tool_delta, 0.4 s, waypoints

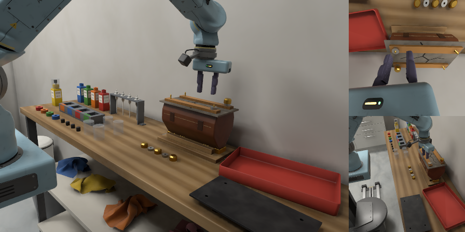R 88 124 726, 0 100 0, -88 0 47, 32. Base. Camera 350, 1 28 96, 100 -5 0

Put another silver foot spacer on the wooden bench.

R478473541500500528500 B500500500
